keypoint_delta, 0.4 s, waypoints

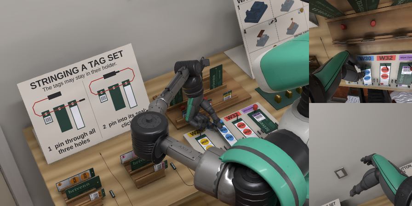R 186 671 1222, -92 34 21, 10 -31 94, 96, tips 15 -12 123, 21 106 124, 4 106 125, -13 107 122, -28 104 102. L 124 1106 1044, 68 55 -48, 53 -82 -19, 0, tips 14 -34 125, 16 -55 127, 7 -44 65, -10 -41 58, -22 -41 52. Camera 1995, -5 69 73, 100 7 0

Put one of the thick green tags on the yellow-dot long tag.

R500500500 L498499500502497499497505501t501501499i499493498m500500508r500501505l500501504
